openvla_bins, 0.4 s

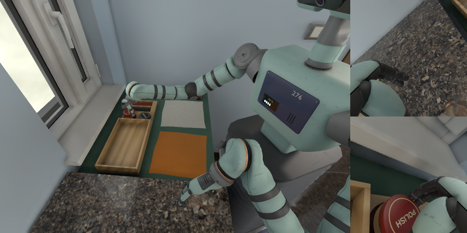R -261 -26 941, 0 75 66, -71 -46 53, 60, tips 13 4 105, 18 77 106, 3 76 105. L 65 237 498, 1 75 66, 95 -22 24, 81, tips 13 10 103, 18 -89 104, 3 -90 105. Base. Camera 663, 0 -75 -66

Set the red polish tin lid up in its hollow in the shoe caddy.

128 130 130 128 128 128 142 127 128 128 128 128 128 128 128 128 128 128 128 128 128 128 255 128 128 128 128 128 128 128 128 128 128 128 128
